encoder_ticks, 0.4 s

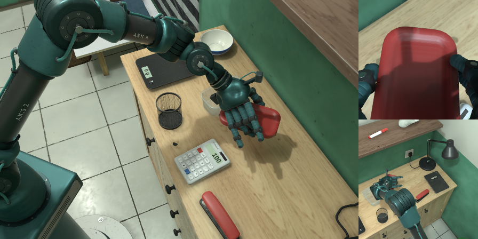R joints 37 39 97 36 9 118, 459 -571 927, 1 -73 -69, -99 -9 8, 89, tips 0 -56 144, 35 98 133, 12 46 147, -12 56 146, -35 97 134. Camera -131 -616 1691, 53 26 -81, 39 -92 -5
2470,2492,3149,2452,2154,3395,89,0,-56,144,35,98,133,12,46,147,-12,56,146,-35,97,134

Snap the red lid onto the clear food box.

2499,2441,3218,2285,2067,3268,74,0,-54,144,35,100,131,12,47,147,-12,51,146,-35,100,131
